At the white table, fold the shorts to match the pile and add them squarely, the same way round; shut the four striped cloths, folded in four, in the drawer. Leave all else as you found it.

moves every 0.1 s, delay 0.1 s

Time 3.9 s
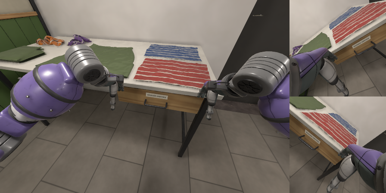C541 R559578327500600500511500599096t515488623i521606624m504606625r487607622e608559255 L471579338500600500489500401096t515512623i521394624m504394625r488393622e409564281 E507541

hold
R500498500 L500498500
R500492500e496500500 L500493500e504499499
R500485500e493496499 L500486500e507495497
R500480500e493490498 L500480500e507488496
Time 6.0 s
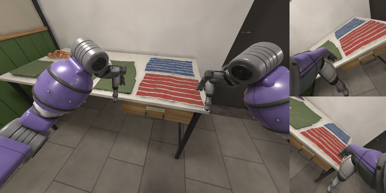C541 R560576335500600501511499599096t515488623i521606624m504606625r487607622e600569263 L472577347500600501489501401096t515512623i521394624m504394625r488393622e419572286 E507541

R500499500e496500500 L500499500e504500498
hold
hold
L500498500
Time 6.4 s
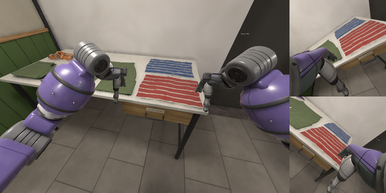C541 R560578336500600500511500599096t515488623i521606624m504606625r487607622e598570263 L472579347500600500489500401096t515512623i521394624m504394625r488393622e420573285 E507541

hold
E507501
E529504
E560508
E587512
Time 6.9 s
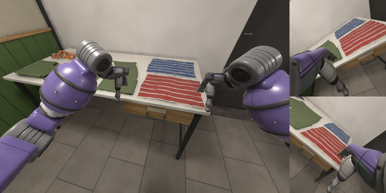C542 R563578334500600500515500599096t515488623i521606624m504606625r487607622e599570259 L476579348500600500485500401096t515512623i521394624m504394625r488393622e423573288 E509541

E595513
R500500500 E582512
E552508
hold
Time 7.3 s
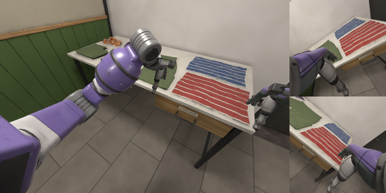C544 R597577305500600500549500587096t515488623i521606624m504606625r487607622e604569222 L521577350500600500450500413096t515512623i521394624m504394625r488393622e450572313 E530544

hold
hold
hold
hold
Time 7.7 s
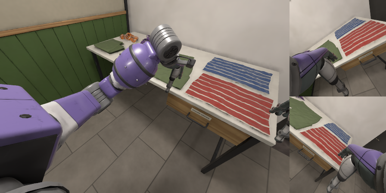C545 R604577296500600500557500582096t515488623i521606624m504606625r487607622e603569213 L532577347500600500443500418096t515512623i521394624m504394625r488393622e457572317 E535545

hold
E497502
E479514
E449534
E417556
E396571
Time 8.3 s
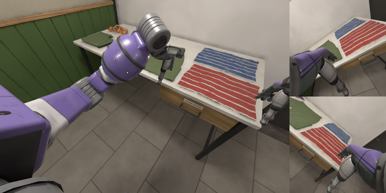C550 R595575309500600500546500589096t515488623i521606624m504606625r487607622e604567227 L518575351500600500453500412096t515512623i521394624m504394625r488393622e447570312 E528550

E393573
E411560
E444538
hold
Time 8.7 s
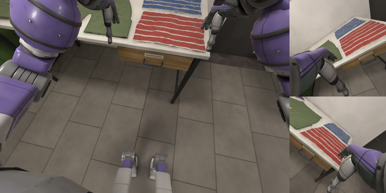C567 R554570345500600500506500600096t515488623i521606624m504606625r487607622e596562274 L466570352500600500494500400096t515512623i521394624m504394625r488393622e417565287 E503566

hold
hold
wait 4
B501501500
B502503500
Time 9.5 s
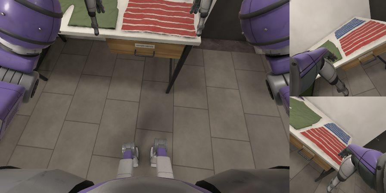C569 R547569349500600500500500600096t515488623i521606624m504606625r487607622e593561281 L459569350500600500500500400096t515512623i521394624m504394625r488393622e414564283 E500569

B504506499
B506508499
B508511499
B510513499
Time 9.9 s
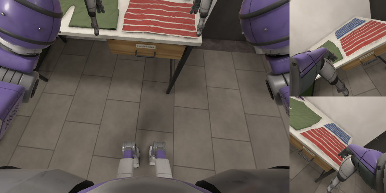C569 R547569349500600500500500600096t515488623i521606624m504606625r487607622e593561281 L459569350500600500500500400096t515512623i521394624m504394625r488393622e414564283 E500569

B511515499
B513517498
B514519498
B515521498
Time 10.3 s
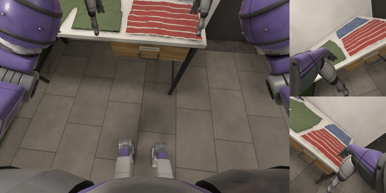C569 R547569349500600500500500600096t515488623i521606624m504606625r487607622e593561281 L459569350500600500500500400096t515512623i521394624m504394625r488393622e414564283 E500569

B517523498
B519525498
B520527497
B521528497
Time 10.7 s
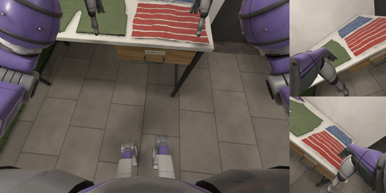C569 R547569349500600500500500600096t515488623i521606624m504606625r487607622e593561281 L459569350500600500500500400096t515512623i521394624m504394625r488393622e414564283 E500569

B522530497
B524532497
B525534497
B526535497
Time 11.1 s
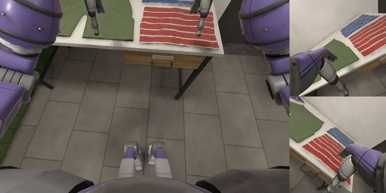C569 R547569349500600500500500600096t515488623i521606624m504606625r487607622e593561281 L459569350500600500500500400096t515512623i521394624m504394625r488393622e414564283 E500569

B526536497
B527536496
B528537496
B529538496
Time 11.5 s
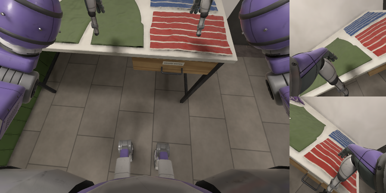C569 R547569349500600500500500600096t515488623i521606624m504606625r487607622e593561281 L459569350500600500500500400096t515512623i521394624m504394625r488393622e414564283 E500569

B528538497
B529540496
B529540496
B530540496
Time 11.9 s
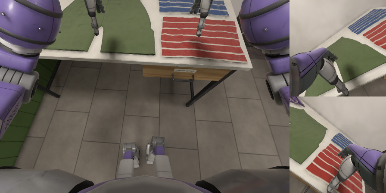C569 R547569349500600500500500600096t515488623i521606624m504606625r487607622e593561281 L459569350500600500500500400096t515512623i521394624m504394625r488393622e414564283 E500569

B530540496
B530540496
B530541496
B529540497
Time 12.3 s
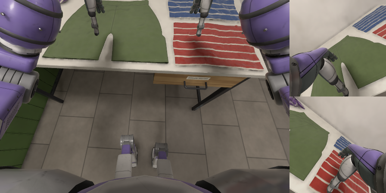C569 R547569349500600500500500600096t515488623i521606624m504606625r487607622e593561281 L459569350500600500500500400096t515512623i521394624m504394625r488393622e414564283 E500569

B530540497
B530539496
B529538496
B527537496
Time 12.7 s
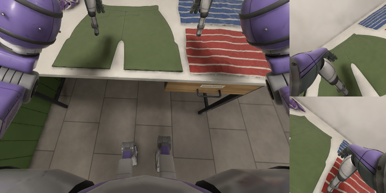C569 R547569349500600500500500600096t515488623i521606624m504606625r487607622e593561281 L459569350500600500500500400096t515512623i521394624m504394625r488393622e414564283 E500569

B526536497
B526535497
B526534497
B525533496
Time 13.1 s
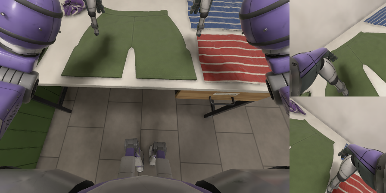C569 R547569349500600500500500600096t515488623i521606624m504606625r487607622e594561281 L459569350500600500500500400096t515512623i521394624m504394625r488393622e414564283 E500569

B523531497
B521530497
B520528497
B520527497
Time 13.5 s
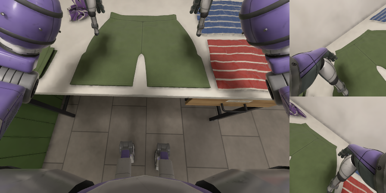C569 R547569349500600500500500600096t515488623i521606624m504606625r487607622e593561281 L459569350500600500500500400096t515512623i521394624m504394625r488393622e414564283 E500569

B518524498
B517522498
B515520498
B514519498
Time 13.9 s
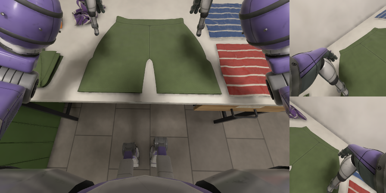C569 R547569349500600500500500600096t515488623i521606624m504606625r487607622e594561281 L459569350500600500500500400096t515512623i521394624m504394625r488393622e414564283 E500569

B512517499
B511515499
B509512499
B507510499
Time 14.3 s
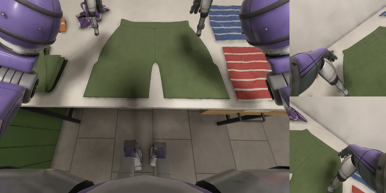C569 R547569349500600500500500600096t515488623i521606624m504606625r487607622e594561281 L459569350500600500500500400096t515512623i521394624m504394625r488393622e414564283 E500569

B505507499
B504505499
hold
B501501500
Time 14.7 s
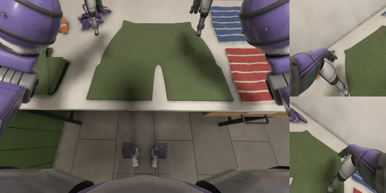C569 R547569349500600500500500600096t515488623i521606624m504606625r487607622e594561281 L459569350500600500500500400096t515512623i521394624m504394625r488393622e414564283 E500569

hold
hold
hold
E500493
E500472
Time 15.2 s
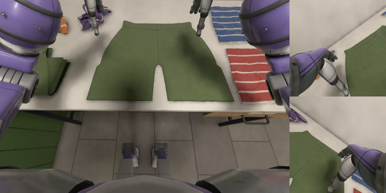C569 R547569349500600500500500600096t515488623i521606624m504606625r487607622e593561281 L459569350500600500500500400096t515512623i521394624m504394625r488393622e414564283 E500569

E500448
E500434
E500443
hold
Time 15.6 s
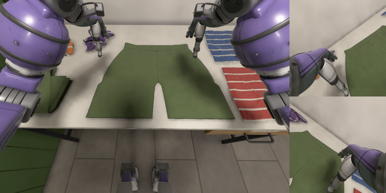C559 R547572346500600500500500600096t515488623i521606624m504606625r487607622e593564278 L459572347500600500500500400096t515512623i521394624m504394625r488393622e414567280 E500559

hold
hold
hold
hold
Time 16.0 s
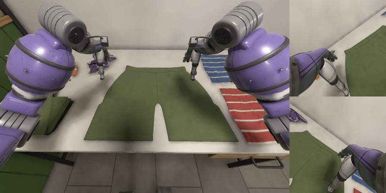C552 R547574344500600500499500600096t515488623i521606624m504606625r487607622e593566276 L459575346500600500500500400096t515512623i521394624m504394625r488393622e414569278 E500552

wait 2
B502500496
B507499483
B513498466
B519497450
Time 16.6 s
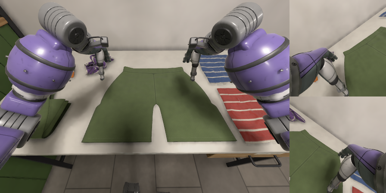C552 R547574344500600500500500600096t515488623i521606624m504606625r487607622e593566277 L459574346500600500500500400096t515512623i521394624m504394625r488393622e414569277 E500552

B524496440
B526496436
B525496437
B521496445
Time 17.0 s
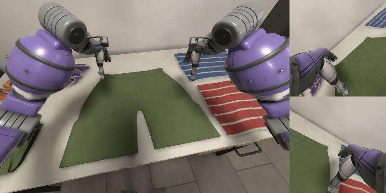C552 R547574344500600500499500600096t515488623i521606624m504606625r487607622e592566277 L459575345500600500500500400096t515512623i521394624m504394625r488393622e413569274 E500552

B516497457
B509499475
hold
hold
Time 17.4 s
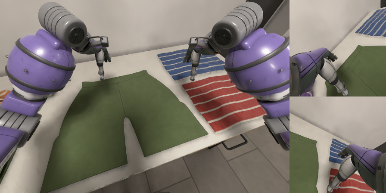C552 R547574344500600500499500600096t515488623i521606624m504606625r487607622e593566276 L458575345500600500500500400096t515512623i521394624m504394625r488393622e414569277 E500552

hold
hold
hold
hold
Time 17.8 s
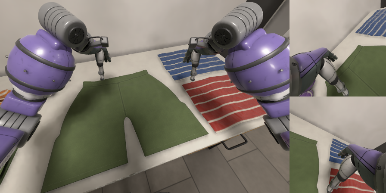C552 R547574344500600500499500600096t515488623i521606624m504606625r487607622e593566276 L459575345500600500500500400096t515512623i521394624m504394625r488393622e414569278 E500552

hold
R493501494500497500500 L498501500501502500500
R485503487500492500500r500499500 L495502502501504501500r500502500
R477504480500488501500t500505501i500497501m500498500 L492502502502506502500t500495501i500503501m500502500
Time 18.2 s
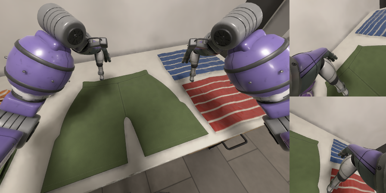C552 R545574343500600500496500600096t515488623i521606624m504606625r487607622e593566276 L458575346500600501498501400096t515512623i521394624m504394625r488393622e414569277 E500552

R471505475500485501500t500502501i500498501r500498500 L491502503503508502500t500498501i500502501r500502500
R468505472500484501500t500507502i500495501m500496500 L489503503503509502500t500491502i500506502m500505500
R467506471500484501500t500499500i500499500m500498500r500498500 L489504503503509502500t500501500i500501500m500502500r500501500
R467506472500483501500t500499500 L489504503503509502500t500501500r500501500
